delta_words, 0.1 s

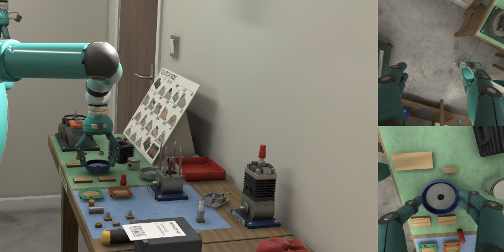R -247 509 1661, 2 100 1, 95 -2 32, 69, tips 0 -45 146, 12 41 147, -12 41 147. L -700 241 2163, 0 100 0, 63 0 -77, 126, tips 0 75 145, 12 -74 147, -12 -74 147. Base. Camera 544, 1 22 97, 100 -6 0

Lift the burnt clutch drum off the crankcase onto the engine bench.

R down 7 tipaway 0 close 15t500518498i500486498m500486498 L right 0 B500500500
